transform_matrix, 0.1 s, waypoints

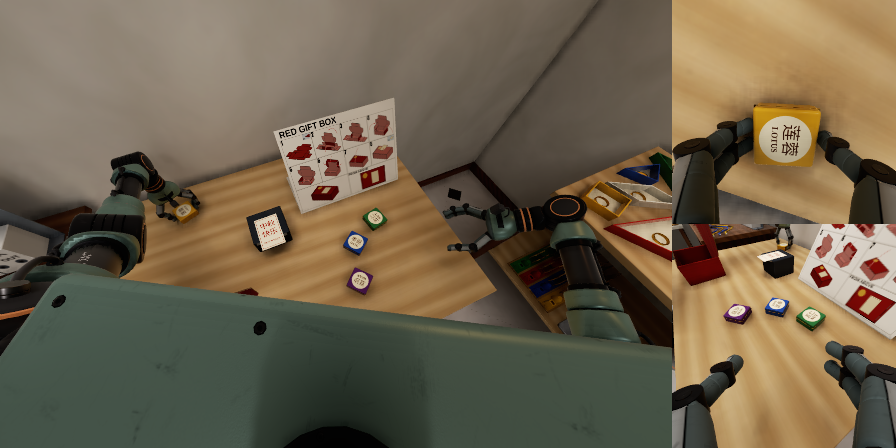R 440 -292 152, 2 81 -59, 100 -2 1, 90, tips 0 -54 146, 12 53 147, -12 53 147. L 477 618 23, 0 0 -100, -80 60 0, 67, tips 0 44 145, 12 -39 147, -12 -40 147. Base. Camera 117 8 738, 46 5 -89, 12 -99 0
right matrix: -0.001 1.000 0.020 0.440 0.590 -0.016 0.807 -0.292 0.807 0.013 -0.590 0.152; gripper: 0.090; thumb: 0.000 -0.054 0.146; index: 0.012 0.053 0.147; middle: -0.012 0.053 0.147
left matrix: -0.605 -0.797 -0.002 0.477 -0.797 0.605 -0.002 0.618 0.002 0.000 -1.000 0.023; gripper: 0.067; thumb: 0.000 0.044 0.145; index: 0.012 -0.039 0.147; middle: -0.012 -0.040 0.147
base: 0.000 0.000 0.000

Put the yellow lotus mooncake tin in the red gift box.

right matrix: -0.001 1.000 0.020 0.439 0.590 -0.016 0.807 -0.293 0.807 0.013 -0.590 0.153; thumb: 0.000 -0.054 0.145
left matrix: -0.604 -0.797 -0.002 0.477 -0.797 0.604 -0.001 0.618 0.002 0.001 -1.000 0.022; gripper: 0.049; thumb: 0.000 0.033 0.145; index: 0.012 -0.030 0.146; middle: -0.012 -0.030 0.146
base: 0.000 0.000 -0.001
